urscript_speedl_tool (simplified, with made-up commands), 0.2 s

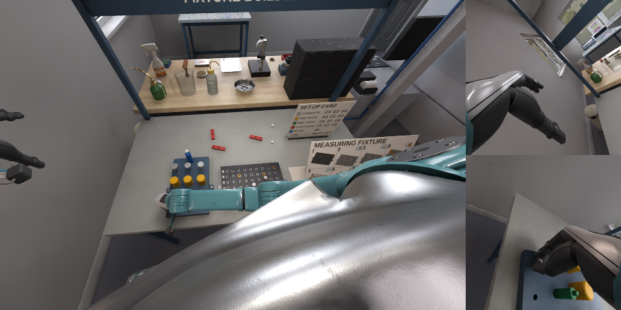R -256 670 188, 0 100 0, -90 0 43, 9, tips 15 32 125, 24 54 127, 7 58 126. L -462 273 226, -27 83 50, 39 56 -73, 96, tips 15 12 123, 21 -106 124, 4 -106 125. Base. Head -28 56. Camera 720, 0 83 56, 100 0 0

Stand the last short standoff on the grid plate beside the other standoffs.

right: speedl(in_tool([0.000, 0.000, -0.016, 0.00, 0.00, 0.00]), a=5)
right: rq_move(255)
right: set_thumb([0.002, 0.008, -0.004])
right: set_index([0.000, 0.000, 0.000])
right: set_middle([0.000, 0.000, 0.000])
left: speedl(in_tool([0.000, 0.000, 0.000, 0.00, 0.00, 0.00]), a=5)
left: rq_move(0)
left: set_thumb([0.000, 0.000, 0.000])
left: set_index([0.000, 0.000, 0.000])
left: set_middle([0.000, 0.000, 0.000])
set_base([0.000, 0.000, 0.00])
set_head([0.00, 0.00])
